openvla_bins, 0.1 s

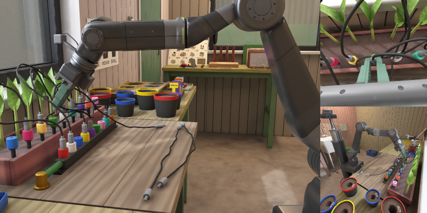R -273 -11 847, -57 77 29, 19 -22 96, 11. Base. Camera 314, 0 -98 -22

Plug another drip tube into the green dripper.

128 128 128 128 128 128 0 128 128 128
